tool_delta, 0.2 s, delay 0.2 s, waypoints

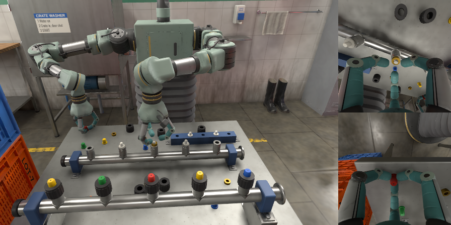R -389 547 822, 0 100 0, 89 0 -45, 15, tips 0 -17 133, 12 7 133, -14 8 133. L -55 435 590, 0 100 0, -56 0 -83, 28, tips 0 23 132, 19 -10 132, -18 -11 132. Base. Camera 549, -1 49 87, 100 1 0

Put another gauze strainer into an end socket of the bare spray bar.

R496524477500501500485t500508494i489494490m512494491 L540419446500500501501t500500501i501499501m499500501 B500500500
